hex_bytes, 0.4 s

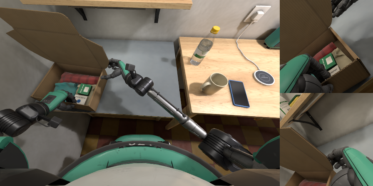R -168 406 335, -96 26 6, 6 0 100, 70, tips 15 4 125, 21 89 125, 4 90 125, -12 90 122, -27 92 108. L -321 477 189, 2 99 14, -16 15 -98, 0, tips 15 -37 124, 22 -49 124, 4 -50 123, -13 -50 122, -28 -52 109. Base. Head 0 55. Camera 545, 0 89 46, 100 0 0

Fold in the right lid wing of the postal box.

7EA7A77F38008008006A08008008008027FF80C7EE7EE7FC800800800800800800800800800800800800FFF800800800800800800800800800800800800800800800800800800800800
